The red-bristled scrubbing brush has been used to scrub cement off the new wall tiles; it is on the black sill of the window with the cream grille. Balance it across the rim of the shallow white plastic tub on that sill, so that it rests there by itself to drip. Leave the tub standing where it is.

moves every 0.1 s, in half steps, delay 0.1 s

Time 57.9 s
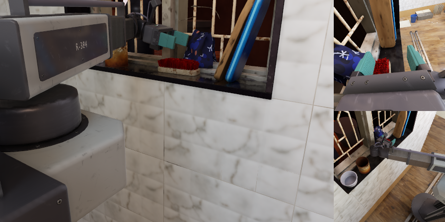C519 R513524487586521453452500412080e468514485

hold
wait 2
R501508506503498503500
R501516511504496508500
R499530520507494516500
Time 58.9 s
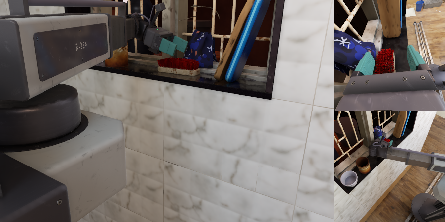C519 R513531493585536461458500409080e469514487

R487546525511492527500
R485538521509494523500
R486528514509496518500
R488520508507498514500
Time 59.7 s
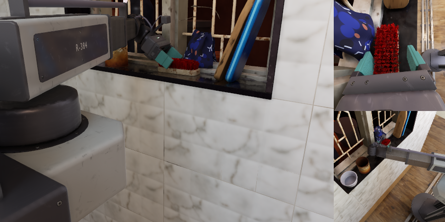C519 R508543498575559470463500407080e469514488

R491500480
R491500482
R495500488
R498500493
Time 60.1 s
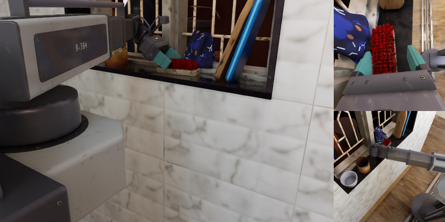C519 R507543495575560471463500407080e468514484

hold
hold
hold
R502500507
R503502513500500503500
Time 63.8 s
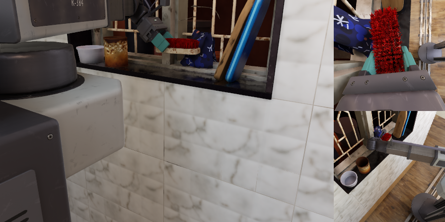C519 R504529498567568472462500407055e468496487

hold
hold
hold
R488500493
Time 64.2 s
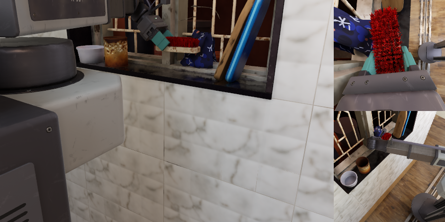C519 R504529498567569472462500407055e468495487

R469498484
R435496472500496497500
R407494462498492496500
R391490459498488493500
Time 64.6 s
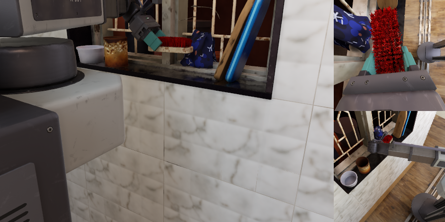C519 R495528494568568474464500407055e463495484

R387488464496486492500
R388488472496480492500
R386488481496476492500
R382490488498470493500
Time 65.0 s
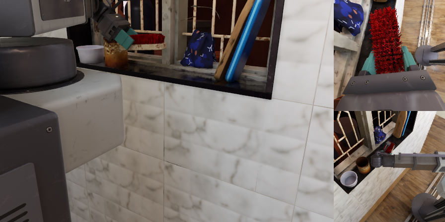C519 R473526488575564481475500403055e442495473

R382492495499466494500
R387496505500462497500
R393498513498460499500
R400500521500458500500
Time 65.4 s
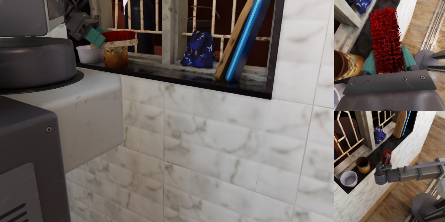C519 R450525487579561499499500400055e421495465

R407500527500456500500
R416502532500456500500
R424502538500458500500
R432500545500458500500
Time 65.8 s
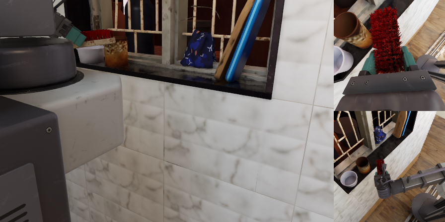C519 R432525492576561522528500404055e406495459

R438500550500458500500
R444500555502458501500
R452500561502458501500
R458498572500456500500
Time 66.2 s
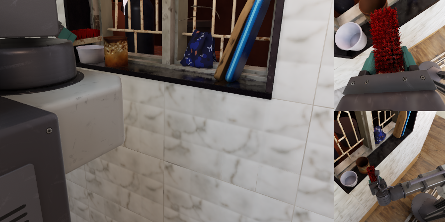C519 R419525502567561543554500416055e398496459

R468498583500456500500
R482500597499458502500
R494502607497460503500
R510510610495468506500
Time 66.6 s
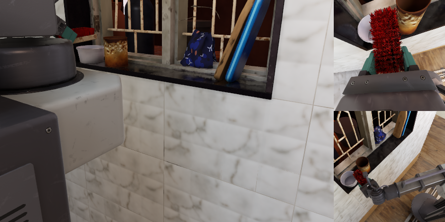C519 R414525519552562559576499435055e398495466

R524516603491476508500
R531516585491486508500
R530512567492492506500
R524508543
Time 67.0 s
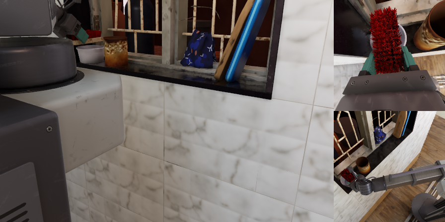C519 R418528538540567562584500446055e406495482

R517504527499498502500
R508500512
hold
hold
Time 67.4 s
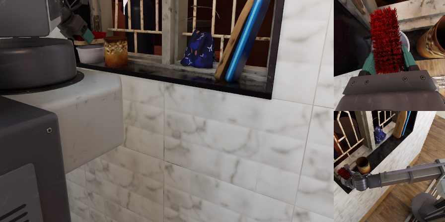C519 R421529543538569562585500448055e410495489

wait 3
R500500500
R500502500
R500504500
R500506500
R500506500
R500508500
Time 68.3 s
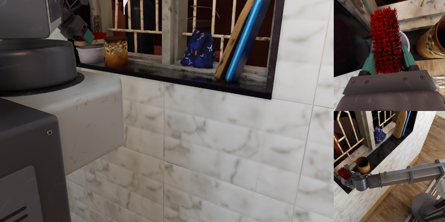C519 R421530543538569562585500448055e410496489

R500510500
R500510500
R500508500
R500508500
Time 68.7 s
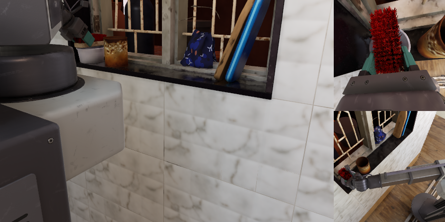C519 R421532543538569562585500448055e410498489

R500508500
R500506500
R500498503
hold
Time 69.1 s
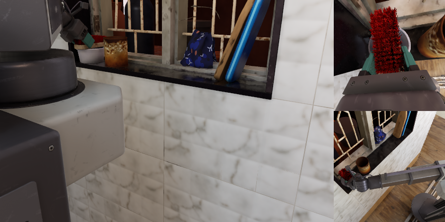C519 R421533542538569562585500447056e410500489

hold
hold
R500498497
R500500500500500500521
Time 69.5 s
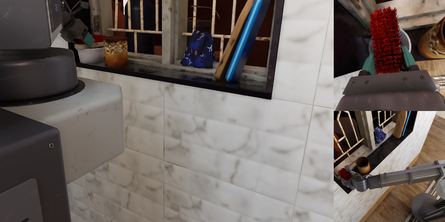C519 R421532543538569562585500447055e410499489

hold
hold
hold
hold
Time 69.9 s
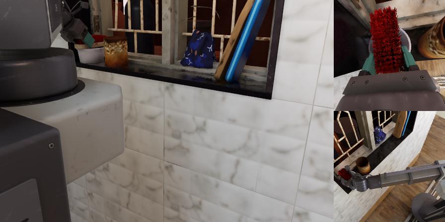C519 R421533543538569562585500448055e410499489

hold
hold
hold
R498498496
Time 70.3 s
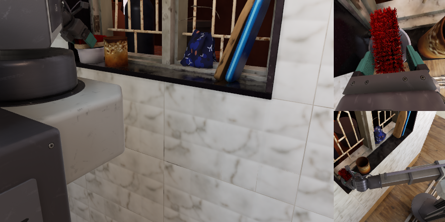C519 R421533543538569562585500447076e410499489

R493496489501500498500
R485494474505500497500
R473490457508500496500
R462486440509500495518
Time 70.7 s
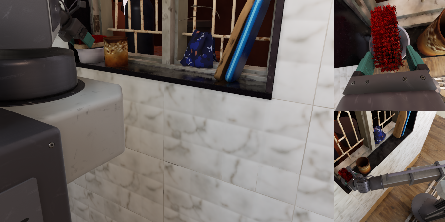C519 R419532540539567563585500447076e408499486

R455486426508500494500
R452490424507500495500
R455496429
R465500442
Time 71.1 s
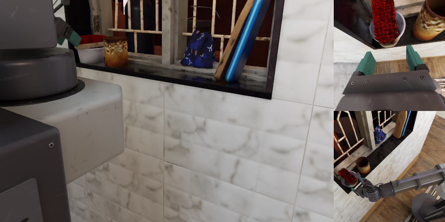C519 R410529525541562567585500447077e401499472

R476502460
R485502477
hold
hold
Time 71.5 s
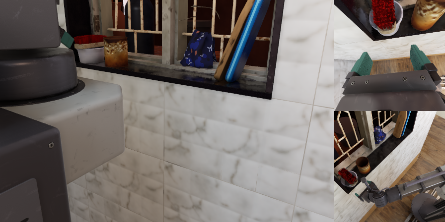C519 R405529518541562567585500448094e397499463

hold
hold
hold
R500500500
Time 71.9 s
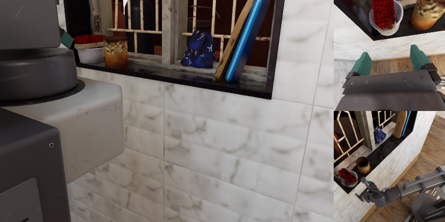C519 R405529518541562567585500447094e396499463

hold
hold
hold
hold
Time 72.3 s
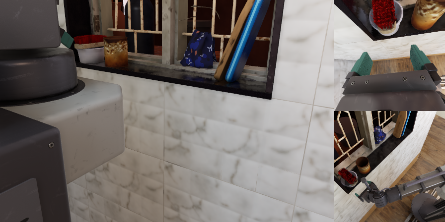C519 R405529518541562567585500447094e396499463

done
